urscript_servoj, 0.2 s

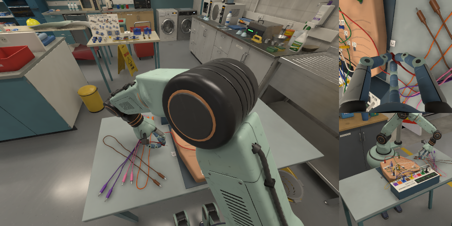R joints -34 25 93 -22 84 -22, 361 168 85, -22 -49 -84, 35 77 -54, 10, tips 0 -18 147, 11 1 145, -11 1 146. Torso joints 186. Base. Head -13 46. Camera 56 192 587, 68 -16 -72, -22 -97 0
servoj([-0.5993, 0.4305, 1.6206, -0.3790, 1.4576, -0.3853])
rq_move(237)
set_thumb([0.000, -0.018, 0.147])
set_index([0.011, 0.001, 0.145])
set_middle([-0.011, 0.001, 0.146])
set_torso([0.186])
set_base([0.000, 0.000, 0.0000])
set_head([-0.2245, 0.7988])

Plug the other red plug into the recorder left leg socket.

servoj([-0.5306, 0.3010, 1.6744, -0.3214, 1.3631, -0.4666])
rq_move(255)
set_thumb([0.000, -0.019, 0.146])
set_index([-0.006, -0.001, 0.137])
set_middle([0.006, -0.001, 0.138])
set_head([-0.2234, 0.7992])
